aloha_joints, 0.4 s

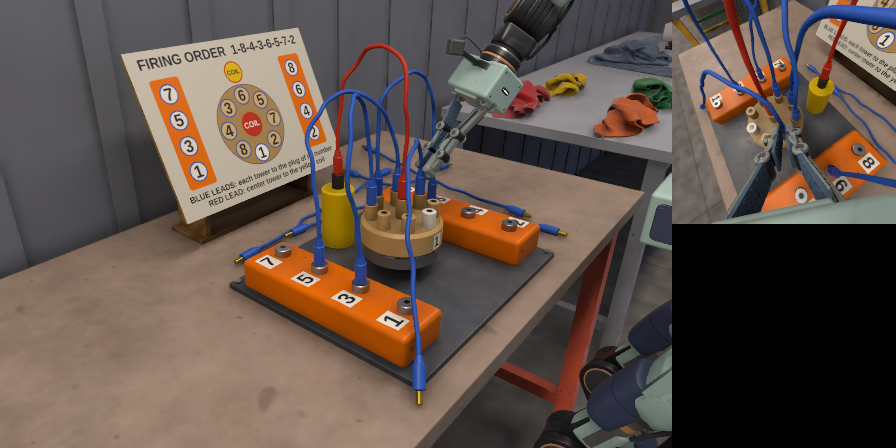R joints 2 12 18 136 76 25 -124, 418 237 985, 26 56 -79, 93 -36 6, 8. Torso joints 363. Base. Camera -32 1007 1311, 58 -68 -45, -76 -65 0
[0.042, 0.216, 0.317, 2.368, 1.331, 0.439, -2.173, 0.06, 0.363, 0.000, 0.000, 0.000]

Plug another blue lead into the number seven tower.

[0.045, 0.212, 0.318, 2.370, 1.343, 0.442, -2.185, 0.19, 0.364, 0.000, 0.000, 0.000]
